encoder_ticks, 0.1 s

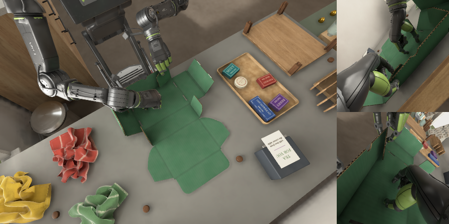R joints 34 21 -43 89 65 -76 -47, 440 -34 17, 0 0 -100, 5 100 0, 29, tips 15 17 125, 15 78 125, 6 43 75, -10 40 66, -22 40 59. L joints 2 27 -50 137 -19 -80 37, 345 82 64, 29 6 -96, -92 29 -26, 3, tips 16 -34 121, 17 -62 123, 6 -43 70, -10 -40 62, -21 -39 56. Torso joints 409. Base. Camera 795 -122 741, -36 16 -92, 53 84 -6
2440,2285,1558,3066,2785,1183,1514,29,15,17,125,15,78,125,6,43,75,-10,40,66,-22,40,59,2073,2361,1478,3605,1831,1138,2471,3,16,-34,121,17,-62,123,6,-43,70,-10,-40,62,-21,-39,56,409,0,0,2048

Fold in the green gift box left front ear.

2429,2287,1556,3051,2783,1193,1497,33,14,12,125,15,75,125,6,43,75,-10,40,66,-21,40,59,2078,2346,1471,3598,1825,1133,2466,0,17,-52,116,18,-47,118,6,-43,67,-10,-40,59,-21,-40,54,408,0,0,2048
